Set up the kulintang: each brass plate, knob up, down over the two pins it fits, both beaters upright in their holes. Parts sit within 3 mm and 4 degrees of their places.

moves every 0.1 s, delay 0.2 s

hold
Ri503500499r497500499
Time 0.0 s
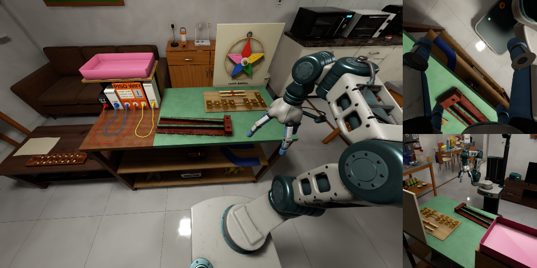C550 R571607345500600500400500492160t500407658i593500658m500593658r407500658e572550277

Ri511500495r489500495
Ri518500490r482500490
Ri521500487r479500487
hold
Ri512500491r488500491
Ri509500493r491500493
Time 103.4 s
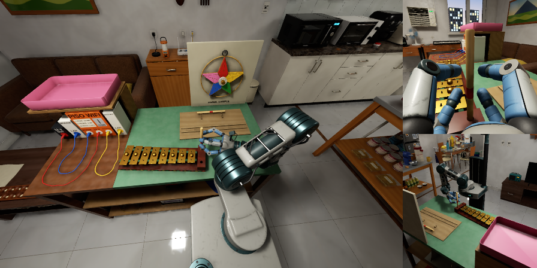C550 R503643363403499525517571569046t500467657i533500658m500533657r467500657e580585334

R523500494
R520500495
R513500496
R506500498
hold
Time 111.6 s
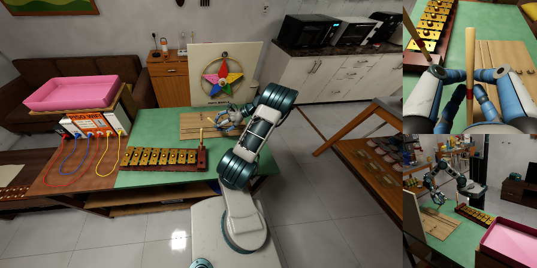C550 R522647392420560502540550577020t500481657i520500657m500520658r480500657e561569346

R487488457496498519500
R485487457496497519500
R484487458496497519500
R483488459497498518500
R483489462497498516500
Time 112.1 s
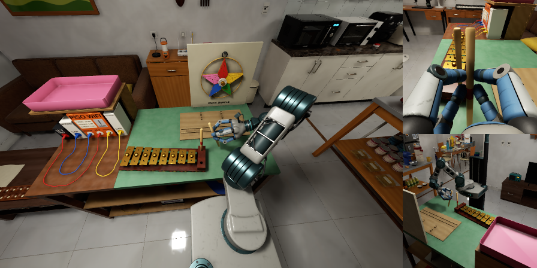C550 R515639367404527496515566574020t500481657i520500657m500520658r480500657e573570341

R485490467497498514500
R490495476498498510500
R494499485499498507500
hold
R499500498
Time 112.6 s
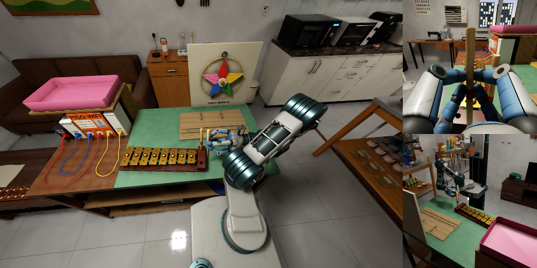C550 R508634352400503494498570571020t500481657i520500657m500520658r480500657e579574338

hold
hold
R496501497e493500494
R492502493e489500491
R487502489e489498491
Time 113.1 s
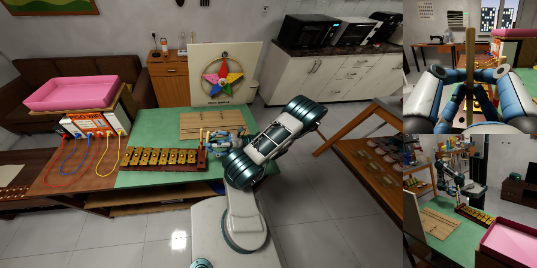C550 R507634350400500493495570571020t500481657i520500657m500520658r480500657e579575337

R486502488e486498490
R488502489
R490502491
R496505496500500499500e492502496
R499507499
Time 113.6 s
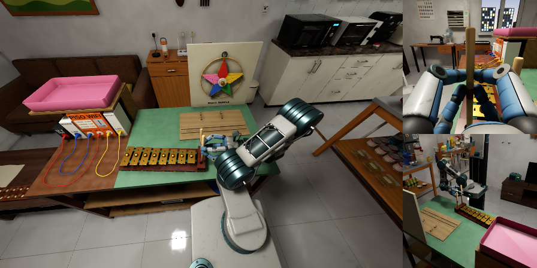C550 R501635344400500493495570571020t500481657i520500657m500520658r480500657e574575333

R499509500
R501510501
R501512500e500511501
R499514500
R499514500
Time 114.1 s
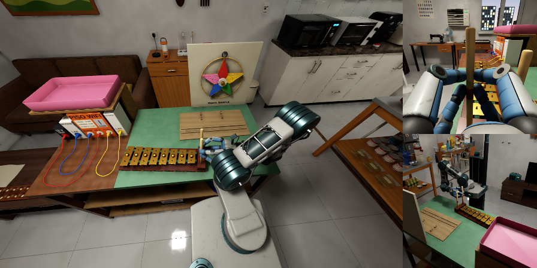C550 R500639344400501493496571571020t500481657i520500657m500520658r480500657e573578333

R501512500
R500508500
R500504500
R500502500
hold
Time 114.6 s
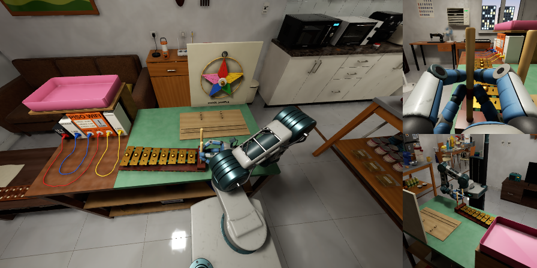C550 R500645344400501493496570571020t500481657i520500657m500520658r480500657e574583334

hold
Rt500505498i492500496m499490495r508500496
Rt500502500i497500499m500497499r503500499
Rt500499500i501500500m500501500r499500500
Rt500497500i503500500m500503500r497500500
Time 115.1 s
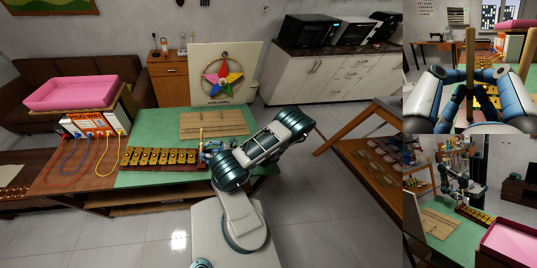C550 R500645344400501493496570571021t500480657i521500657m500520658r480500657e574583334

Rt500495500i505500500m500505500r495500500
Rt500488500i512500500m500513499r488500500
Rt500489500r488500500
Rt500493500i506500500m500507500r493500500
Rt500498500
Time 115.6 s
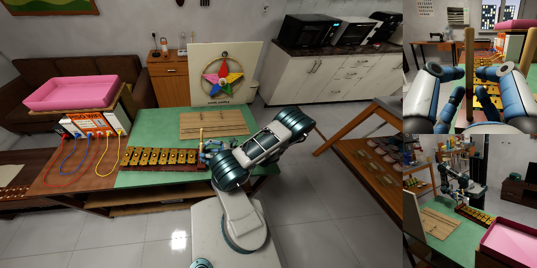C550 R500645344400501493496571571043t500469657i531500657m500531657r470500657e574583334

Rm500499500
R502500500m500499500
R509500501
R517500501
R524500501
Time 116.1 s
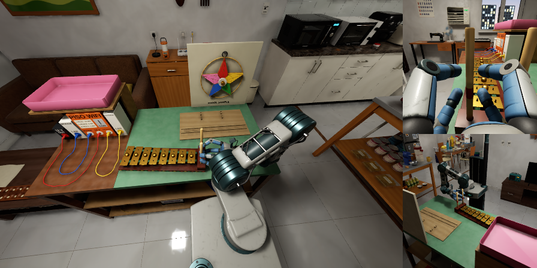C550 R501645344400501493496571571047t500467657i533500657m500533658r467500657e576583334

R526500501
R524500502
R519500502
R510500501
R503500500
